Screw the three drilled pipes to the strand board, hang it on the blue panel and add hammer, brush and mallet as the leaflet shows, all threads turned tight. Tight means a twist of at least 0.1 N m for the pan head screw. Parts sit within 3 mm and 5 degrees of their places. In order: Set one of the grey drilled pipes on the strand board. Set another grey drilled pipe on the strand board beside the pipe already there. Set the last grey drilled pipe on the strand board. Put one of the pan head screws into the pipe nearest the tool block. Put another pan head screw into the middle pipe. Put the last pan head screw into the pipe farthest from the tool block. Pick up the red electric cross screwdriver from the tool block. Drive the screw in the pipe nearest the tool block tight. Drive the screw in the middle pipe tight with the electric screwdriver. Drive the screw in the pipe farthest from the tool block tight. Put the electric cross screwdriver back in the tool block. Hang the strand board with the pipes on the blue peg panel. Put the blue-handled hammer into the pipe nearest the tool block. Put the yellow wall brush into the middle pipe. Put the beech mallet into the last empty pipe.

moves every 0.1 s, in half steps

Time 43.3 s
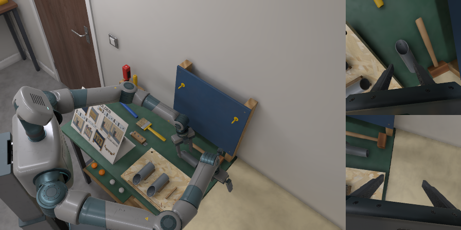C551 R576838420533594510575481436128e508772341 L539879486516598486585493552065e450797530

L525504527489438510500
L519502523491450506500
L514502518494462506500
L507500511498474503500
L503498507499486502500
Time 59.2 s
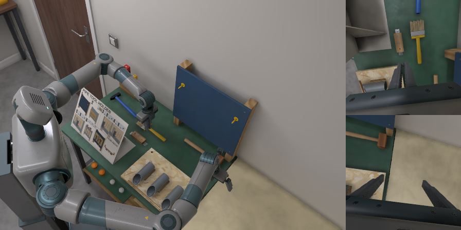C551 R576838421533594510575481436128e508772342 L482856513500600500565500576009e416780568

L527408404
L511440380
L497470364
L482498357
L470524362
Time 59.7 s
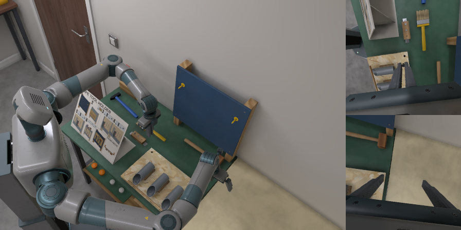C551 R576838421533594510575481436128e508772342 L484844491500600501565499576009e431775558

L462546368
L456560374
L454568377e557554427
L452572381e554556425
L452574381e550558423
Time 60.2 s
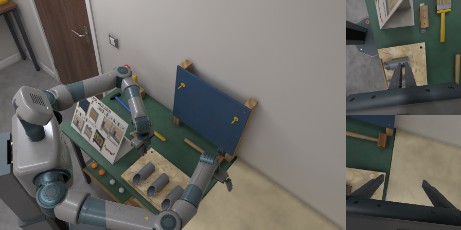C551 R576838421533594510575481436128e508772342 L477856466500600501564499576009e444784544

L452574381497502501500
L454578389
L460580405
L470582430
L480576457
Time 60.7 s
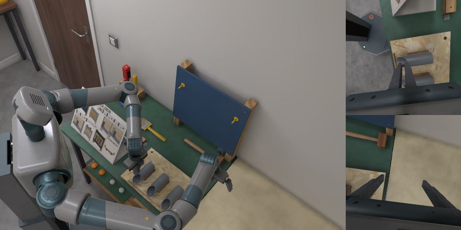C551 R576838421533594510575481436128e508772342 L469871445499600500565500576009e451797528

L488568481
L494558494
L496544500
hold
hold
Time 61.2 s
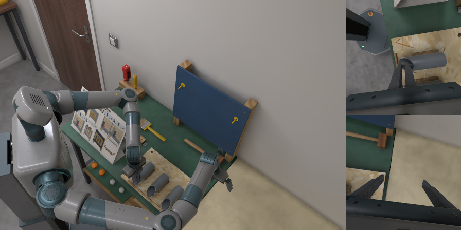C551 R576838421533594510575481436128e508772342 L467882443500600500565501576009e450805525

L499502502
hold
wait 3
L496498502
hold
hold
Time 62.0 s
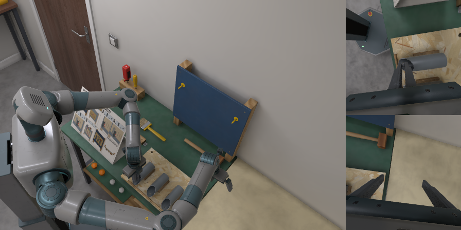C551 R576838421533594511575481436128e508772342 L467883443500600500565500576009e450805526

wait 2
L500500500
L501504498501498498500
L499508497
L498510499
L497510501
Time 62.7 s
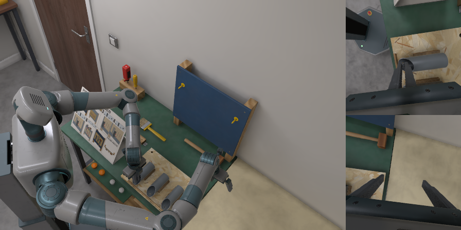C551 R576838421533594511575481436128e508772342 L468884443500600500564500576009e450806525

L497508501
hold
hold
L497500501
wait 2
L497500501
L497502501
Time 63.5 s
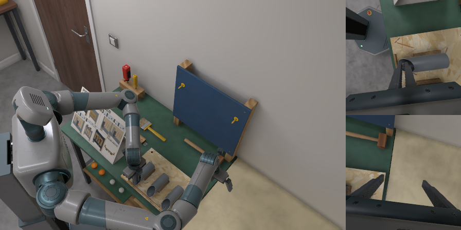C551 R576838421533594511575481436128e508772342 L468885443500600500564500576009e449806525

L496504500499502502500
L497506501
L496508502
L496508502500500500500
L496510502
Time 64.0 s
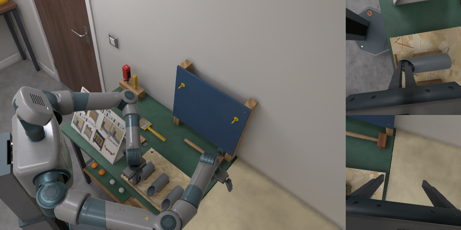C551 R576838421533594511575481436128e508772342 L468887443500600500565500576009e449807525

L497510501
L497508501
hold
L497498501
hold
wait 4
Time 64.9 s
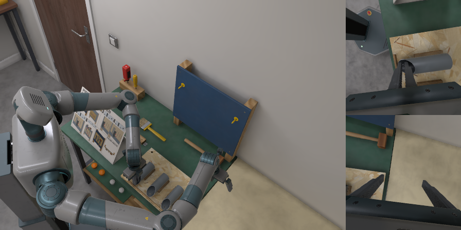C551 R576838421533594511575481436128e508772342 L468888443500600500565500576009e449808525

L497498501500500500510
L497498501500500500507
hold
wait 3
L496488502
L496468502
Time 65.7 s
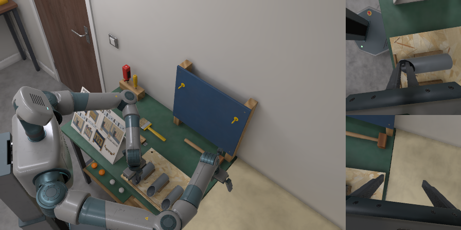C551 R576838421533594511575481436128e508772342 L468888443500600500565500576016e449808525

L502444513
L507422530
L515418559
L525426593
L534442620
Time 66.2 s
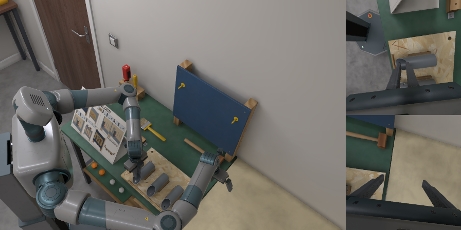C551 R576838421533594511575481436128e508772342 L470875450500600500565500576016e448799532

L539454635
L540460640
L539462642
L536466643
L531472644e431458577
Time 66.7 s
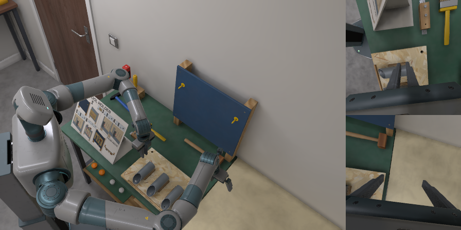C551 R576838421533594510575481436128e508772342 L478867477500600500565501576016e436790550

L522480647
L511492650
L496506651
L480522646
L458542632
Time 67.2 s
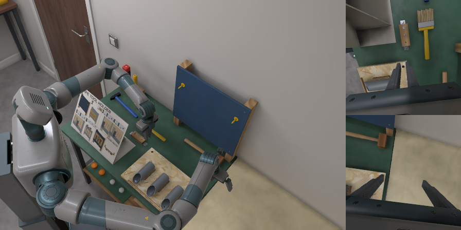C551 R576838421533594510575481436128e508772342 L480866506500600499565501576016e420785565

L439562610501498498500
L426574586
L422576562e422524531
L426568544e437522522
L440556529e453516515
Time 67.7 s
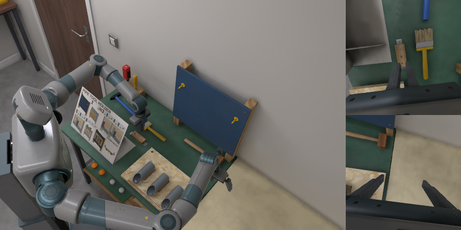C551 R575838421533594510575481436128e508772342 L468879523500600500564500576016e402789573

L458538519
L476522509
hold
hold
hold
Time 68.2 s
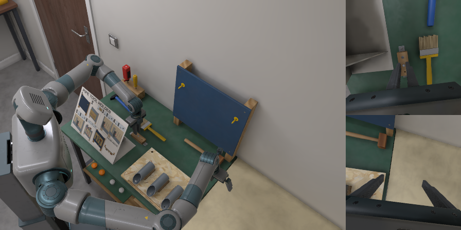C551 R575838421533594510575481436128e508772342 L462885526500600500564500576016e397790575

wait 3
L499496497
hold
hold
L505510491502500501506
L513522487502502501500
L513532487
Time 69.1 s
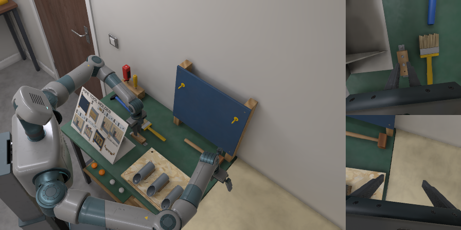C551 R575838421533594510575481436128e508772342 L464887524500600500565500576022e399791574

L509532489
L504528493
L500524496
hold
hold
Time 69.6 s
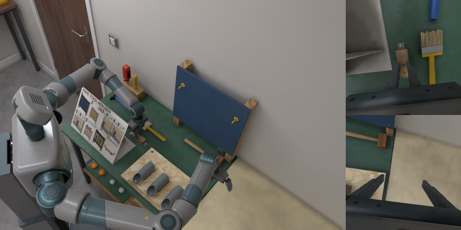C551 R575838421533594510575481436128e508772342 L465892523500600500565500576022e401794572

hold
hold
L498498499500500500478
hold
hold
hold
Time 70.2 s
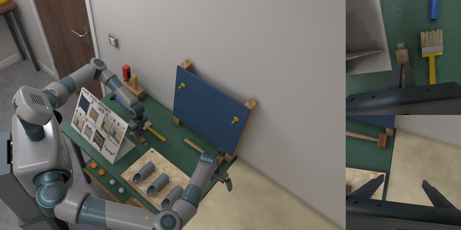C551 R575838421533594510575481436128e508772342 L465892523500600500565500576010e401795572

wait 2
L498496499
L498480499
L499458497
L506432494
L517412487
L535398477
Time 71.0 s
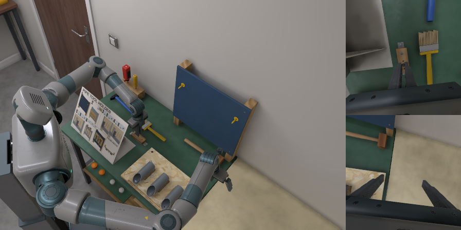C551 R575838421533594510575481436128e508772342 L466884523500600500565500576010e401791573

L553390467e559450485
L567384459
L572384455
L573384451
L572388444
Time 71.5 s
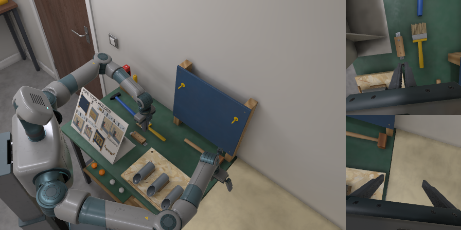C551 R576838421533594510575481436128e508772342 L478862516500600500565500576010e413781569

L568398429
L564410412
L556430394
L549448380e595478427
L537468368498500499500e595484418
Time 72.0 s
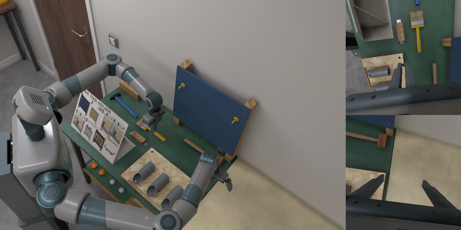C551 R576838421533594510575481436128e508772342 L491845499499600500565500576010e431774558

L530486361
L519502359
L507518359
L498534362
L491548367
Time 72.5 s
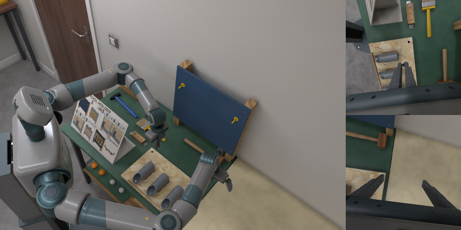C551 R576838421533594510575481436128e508772342 L495846471499600500565500576010e447775542

L486558371
L480564372
L479566374
L476566375
L476566375
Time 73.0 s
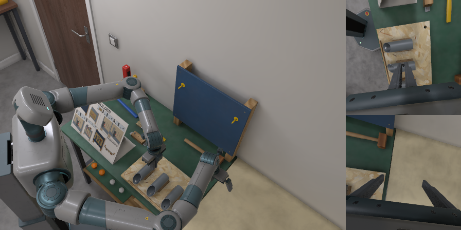C551 R576838421533594510575481436128e508772342 L492859446499600500565500576010e457784523

L477568378
L479572393
L483576414
L487574445
L492570471
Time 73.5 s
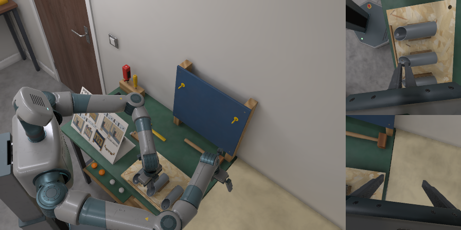C551 R576838421533594511575481436128e508772342 L489873426499600500565500576010e462795506

L495560490
L497550498
L497532501
hold
hold
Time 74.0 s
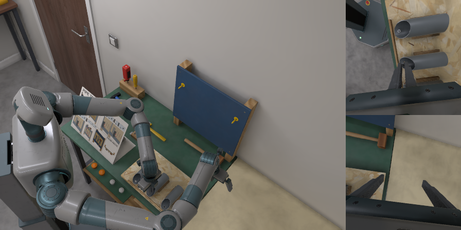C551 R576838421533594510575481436128e508772342 L488883425500600500565500576010e461800504

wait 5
L496498502
hold
hold
hold
hold
L499502502
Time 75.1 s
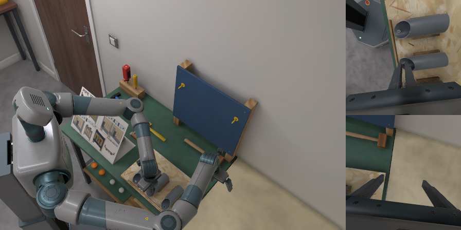C551 R576838421533594511575481436128e508772342 L488883425500600500565500576010e460801504

L501504503501498498500
L501508503
L499508502
L497508501
L497508501
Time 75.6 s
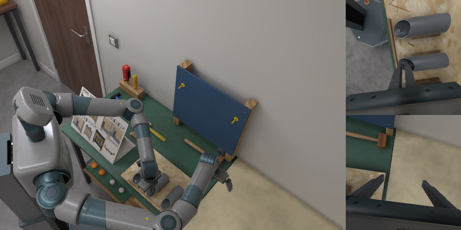C551 R576838421533594511575481436128e508772342 L489885425500600500564499577010e460801504

hold
hold
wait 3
L497500501499502502500
L496502500
L497506501
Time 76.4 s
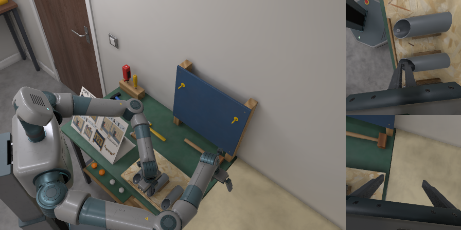C551 R576838421533594511575481436128e508772342 L489885425500600500565500576010e460802504

L497506501
L497508501
L497508501
L496510502
L496508502
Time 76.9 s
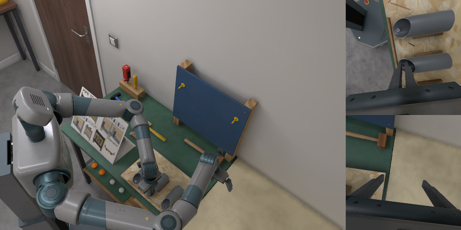C551 R576838421533594511575481436128e508772342 L489887425500600500565500576010e460803503

hold
L497498501
hold
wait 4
L497498501500500500510
L497498501500500500507
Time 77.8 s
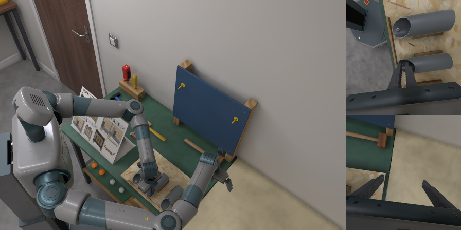C551 R576838421533594511575481436128e508772342 L488888425500600500565500576020e460803503

hold
hold
L496496502
L498480503
L499458506
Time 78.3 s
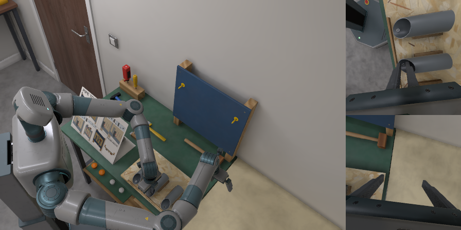C551 R576838421533594511575481436128e508772342 L488887425500600500565500576017e460803504

L501432522
L503418542
L505422579
L507436610
L510450636
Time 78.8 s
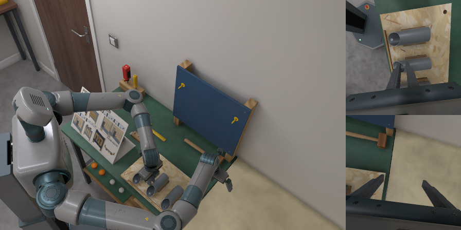C551 R576838421533594511575481436128e508772342 L490873437500600500565500576017e459795514

L511460646
L512464648
L510464647
L506470650
L501474651
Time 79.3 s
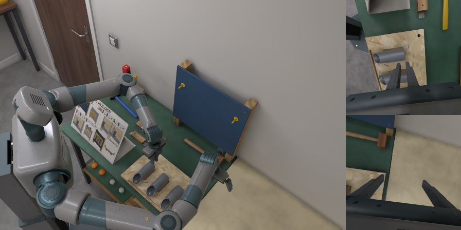C551 R576838421533594511575481436128e508772342 L492867466500600500565500576017e449788536

L491480652
L483486652
L473494650e415478591
L465502648
L452512642
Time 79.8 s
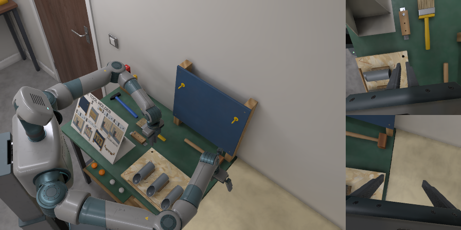C551 R575838421533594511575481436128e508772342 L489865496500600499565501576017e433783555

L441522637
L427534626
L414544616
L403556600
L395564586
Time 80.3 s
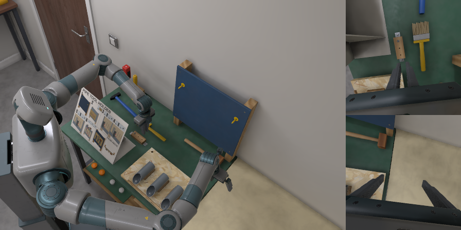C551 R575838421533594510575481436128e508772342 L474873520500600499565501576017e411785570

L397564571
L405560559e412512532
L422548546
L441536534501500498500
L462522519
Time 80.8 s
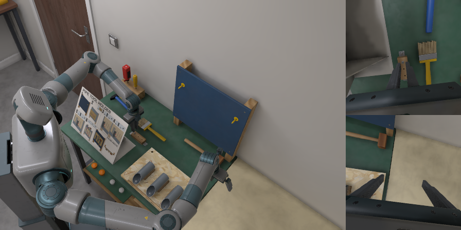C551 R575838421533594510575481436128e508772342 L458884530500600500565500576017e393787577

L480510509
hold
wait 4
L499498497
L500498496
hold
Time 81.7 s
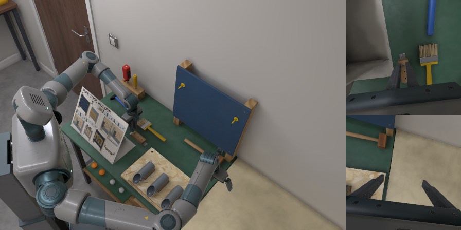C551 R575838421533594510575481436128e508772342 L456885531500600500565500576017e391788577

hold
hold
hold
L503512492500500500506
L508524486
L511532486
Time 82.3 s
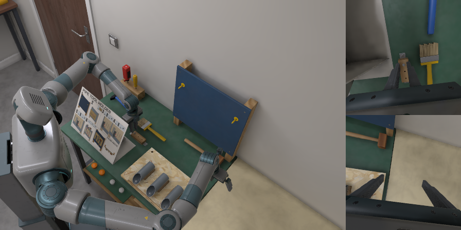C551 R575838421533594510575481436128e508772342 L457886530500600500565500576023e392789577

L508532491
L504528493
L499522497500498500500
L497514498
hold
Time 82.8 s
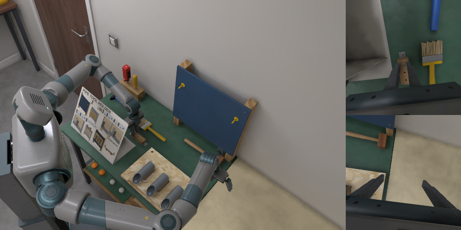C551 R575838421533594510575481436128e508772342 L458892529500600500564500576023e394792575

L498502499
hold
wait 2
L498498499500500500478
hold
hold
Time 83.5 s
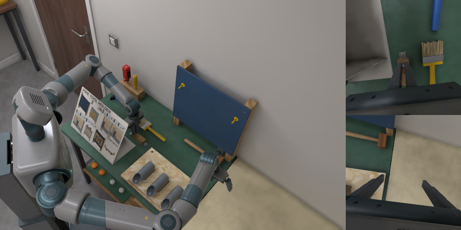C551 R575838421533594510575481436128e508772342 L458892529500600500564500577010e394792575

hold
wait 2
L498488499
L498470499
L506444494
L515422488
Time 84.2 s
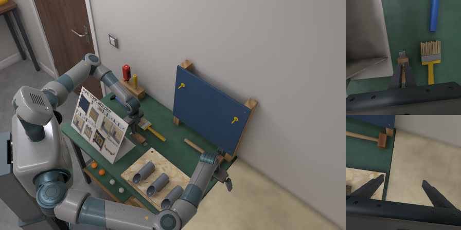C551 R575838421533594510575481436128e508772342 L459888529500600500564500577010e394791576

L534408476e535462496
L555402461e560458487
L572400448
L582398443
L586398440502502501500
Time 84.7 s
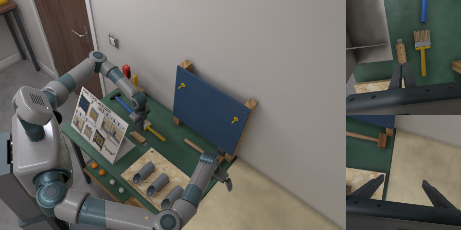C551 R576838421533594510575481436128e508772342 L471869521500600500564500577010e404783574

L587400439
L586404433
L584410425
L581420414
L580430401
